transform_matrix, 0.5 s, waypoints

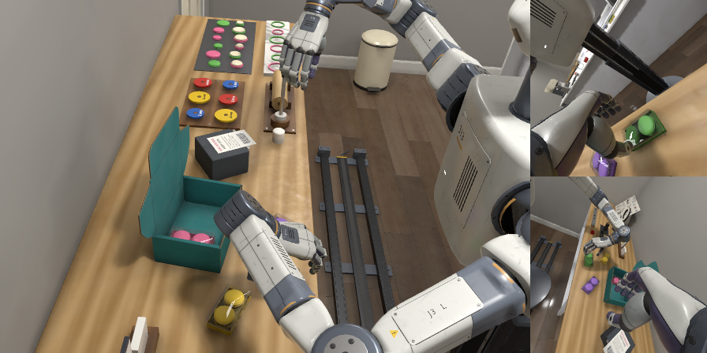R 402 -300 345, 0 0 -100, 43 91 0, 40, tips 15 19 124, 21 75 126, 4 74 125, -13 75 122, -27 77 110. L 411 32 83, -5 -26 -97, 99 13 -9, 62, tips 15 -8 124, 21 -85 125, 4 -85 125, -13 -85 121, -28 -87 109. Camera 510 754 893, -3 -78 -62, -100 -2 7
right matrix: -0.905 0.425 -0.002 0.402 0.425 0.905 0.002 -0.300 0.003 0.001 -1.000 0.345; gripper: 0.040; thumb: 0.015 0.019 0.124; index: 0.021 0.075 0.126; middle: 0.004 0.074 0.125; ring: -0.013 0.075 0.122; little: -0.027 0.077 0.110
left matrix: -0.145 0.988 -0.052 0.411 0.959 0.127 -0.255 0.032 -0.245 -0.087 -0.966 0.083; gripper: 0.062; thumb: 0.015 -0.008 0.124; index: 0.021 -0.085 0.125; middle: 0.004 -0.085 0.125; ring: -0.013 -0.085 0.121; little: -0.028 -0.087 0.109

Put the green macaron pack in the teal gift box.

right index: 0.021 0.074 0.125
left matrix: -0.144 0.988 -0.055 0.411 0.959 0.126 -0.253 0.032 -0.243 -0.089 -0.966 0.053; gripper: 0.075; thumb: 0.015 -0.001 0.124; index: 0.021 -0.092 0.125; middle: 0.004 -0.092 0.125; ring: -0.013 -0.092 0.121; little: -0.028 -0.093 0.107
